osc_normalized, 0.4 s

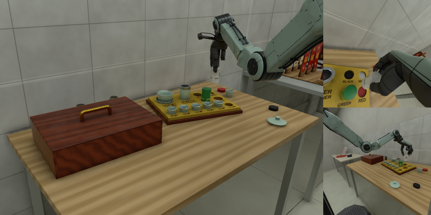R 708 -376 192, -3 -6 -100, 62 -78 3, 37, tips 20 26 149, 32 81 150, 7 84 150, -14 52 67. Base. Camera -96 771 555, 66 -64 -40, -69 -72 3

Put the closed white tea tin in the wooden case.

[0.250, -0.205, -0.253, -0.003, 0.008, 0.000, 0.61, 0.000, 0.000, 0.000, 0.000, 0.000, 0.000, 0.000, 0.000, 0.000, 0.000, 0.000, 0.000, 0.000, 0.000, 0.000]
